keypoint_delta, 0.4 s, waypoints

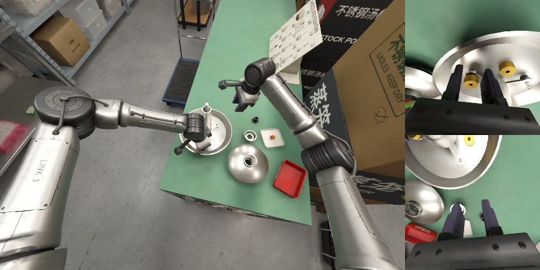R 152 527 392, -19 98 -3, -14 0 99, 33. L 1 626 263, 18 98 8, -44 0 90, 34. Base. Camera 716, 0 90 43, 100 0 0

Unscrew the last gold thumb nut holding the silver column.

R500500500 L500500500515500470485500530 B500500500
